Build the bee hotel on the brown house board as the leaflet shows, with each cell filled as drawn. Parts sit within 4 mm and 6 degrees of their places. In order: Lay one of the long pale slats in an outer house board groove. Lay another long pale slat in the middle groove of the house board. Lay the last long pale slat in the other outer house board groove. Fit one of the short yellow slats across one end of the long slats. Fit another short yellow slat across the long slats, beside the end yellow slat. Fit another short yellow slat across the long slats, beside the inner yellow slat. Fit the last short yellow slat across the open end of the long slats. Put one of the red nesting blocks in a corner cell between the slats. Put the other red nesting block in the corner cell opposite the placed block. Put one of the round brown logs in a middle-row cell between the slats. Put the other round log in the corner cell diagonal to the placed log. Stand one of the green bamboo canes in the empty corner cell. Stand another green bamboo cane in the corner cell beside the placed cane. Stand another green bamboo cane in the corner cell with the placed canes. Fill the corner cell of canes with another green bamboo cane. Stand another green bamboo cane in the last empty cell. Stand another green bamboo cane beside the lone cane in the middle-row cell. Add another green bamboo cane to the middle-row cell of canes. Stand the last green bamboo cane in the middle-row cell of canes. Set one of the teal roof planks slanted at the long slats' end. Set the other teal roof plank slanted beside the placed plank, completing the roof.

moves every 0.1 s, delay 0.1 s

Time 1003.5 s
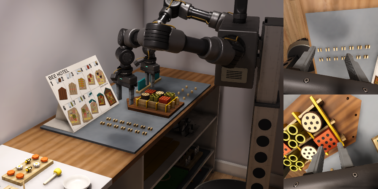C521 R513704807500600500434501575030e544602846 L483684695500600500430500572067e516597647

R489500559500488500500e515504535
R489500559501488500500e516507535
R490501560501488500500e516511534
R490501559500487501500e515510529
R490501557500488500500e514513526
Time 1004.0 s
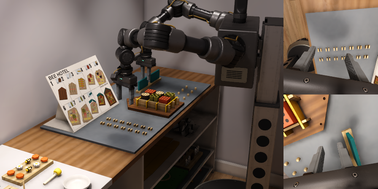C521 R508705836500600500420500559030e552604864 L483684695500600500430500572067e516596647

R491500549500490500500
R494500538501492500500
R497500521
R499500507
hold
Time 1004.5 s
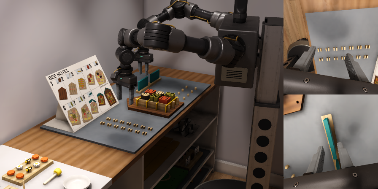C521 R504705855500600500412500548030e557607872 L483684695500600500430500572067e516596647

hold
R500500500
R500504500
R499511499500499500500
R499518498e497519501
